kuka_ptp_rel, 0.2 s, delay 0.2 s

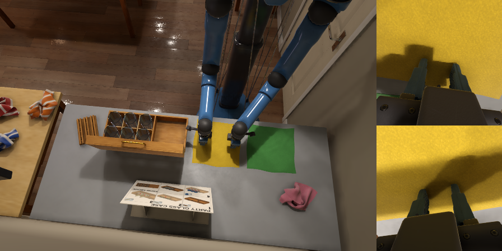R joints 1 4 79 0 -84 -91, 455 -221 836, -1 0 -100, 100 -1 -1, 40. L joints -34 19 60 0 -79 -56, 459 -41 837, 0 0 -100, -100 1 0, 40. Torso joints 825. Base. Camera 965 -260 2255, -39 -4 -92, -9 100 0

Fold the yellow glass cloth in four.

R: PTP_REL {A1 0.04, A2 0.34, A3 -0.96, A4 0.02, A5 0.57, A6 -0.05}
L: PTP_REL {A1 -0.08, A2 0.22, A3 -0.60, A4 0.02, A5 0.33, A6 0.07}
